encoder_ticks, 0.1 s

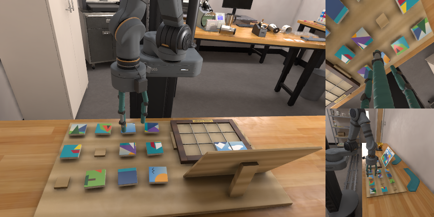R joints -11 53 17 140 -5 27 -54, 392 -129 62, 0 1 -100, 4 -100 -1, 72. Torso joints 736. Base. Camera 931 -130 483, -81 16 -56, 14 99 8
1924,2657,2238,3644,1991,2355,1437,72,736,0,0,2048

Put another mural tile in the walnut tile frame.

1913,2687,2256,3631,1975,2347,1436,72,735,0,0,2048
